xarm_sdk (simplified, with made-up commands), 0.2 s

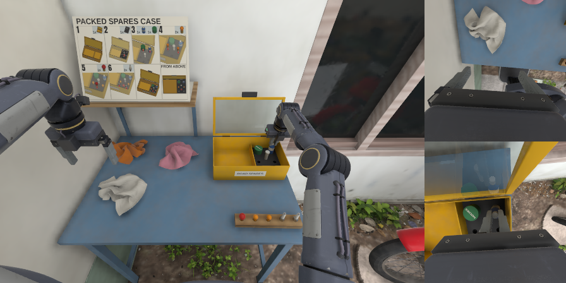R 728 -305 93, 22 0 -97, 1 -100 0, 13. L 411 344 313, 0 0 -100, 1 -100 0, 110. Base. Head 0 41. Camera 58 0 696, 75 0 -66, 0 -100 0
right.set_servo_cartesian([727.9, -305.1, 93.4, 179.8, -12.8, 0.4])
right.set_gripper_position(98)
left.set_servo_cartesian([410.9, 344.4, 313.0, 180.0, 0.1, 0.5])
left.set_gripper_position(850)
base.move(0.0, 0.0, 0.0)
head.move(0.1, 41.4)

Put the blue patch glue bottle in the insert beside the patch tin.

right.set_servo_cartesian([728.2, -305.1, 88.5, 179.8, -12.7, 0.4])
right.set_gripper_position(3)
left.set_servo_cartesian([410.8, 344.4, 313.1, 180.0, 0.1, 0.5])
base.move(0.0, -0.1, 0.0)
